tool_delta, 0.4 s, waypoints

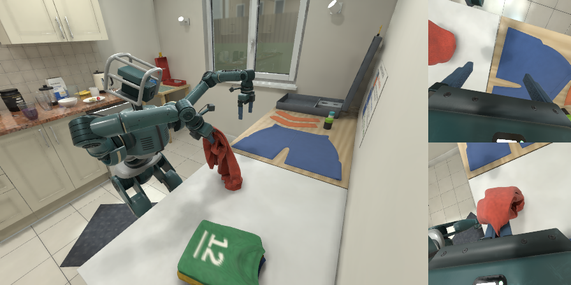R -29 395 721, 39 81 44, 73 2 -69, 5. L 165 398 1025, 0 100 0, 57 0 82, 110. Base. Camera 1460, -2 49 87, 100 3 0

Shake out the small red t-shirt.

R541496450502530496498 L500500500 B500500500
